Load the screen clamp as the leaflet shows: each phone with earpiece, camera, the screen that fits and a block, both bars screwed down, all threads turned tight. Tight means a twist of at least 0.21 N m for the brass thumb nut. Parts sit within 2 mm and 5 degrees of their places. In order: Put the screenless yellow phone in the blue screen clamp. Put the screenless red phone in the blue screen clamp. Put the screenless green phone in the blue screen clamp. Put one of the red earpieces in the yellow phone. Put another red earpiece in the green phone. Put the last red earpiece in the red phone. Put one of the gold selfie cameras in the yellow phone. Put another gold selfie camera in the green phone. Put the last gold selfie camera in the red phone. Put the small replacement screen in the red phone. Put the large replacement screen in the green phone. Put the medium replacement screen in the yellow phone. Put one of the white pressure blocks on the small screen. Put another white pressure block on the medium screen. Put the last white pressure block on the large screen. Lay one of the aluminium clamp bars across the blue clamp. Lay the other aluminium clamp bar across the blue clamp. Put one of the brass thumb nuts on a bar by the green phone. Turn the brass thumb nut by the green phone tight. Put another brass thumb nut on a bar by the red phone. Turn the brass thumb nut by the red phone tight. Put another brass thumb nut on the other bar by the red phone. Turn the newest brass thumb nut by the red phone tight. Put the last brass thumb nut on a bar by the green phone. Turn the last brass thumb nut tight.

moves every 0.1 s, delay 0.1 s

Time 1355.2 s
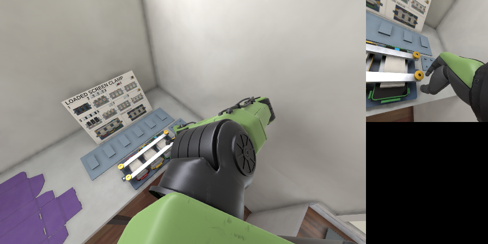C553 R493672350501600499476501597018t515524625i515570626m506544574r490540566e563585326 E432553

R495499507501500501500
R488500512502500502500
R477500508502500501500
R470500499
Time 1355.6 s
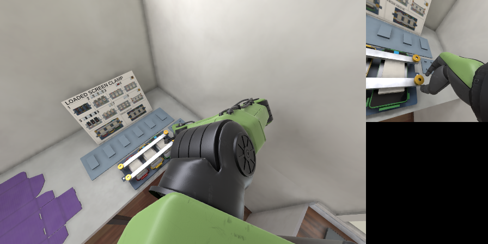C553 R490672353499600501476499597018t514523625i515570626m506544574r490540566e562587326 E432553

R470498491
R477498487499500500500t510508500
R491500483497500499500t509511499
R505500479496499500500t502504499
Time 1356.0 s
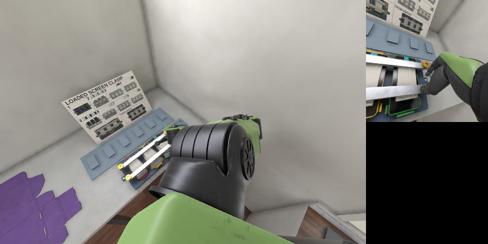C553 R480672349500600500476500597018t515523625i515570626m506544574r490540566e558600318 E432553

R518499485t499500500
R525500494499500499500
R527501504500501498500i500500499
R529502511501502497500
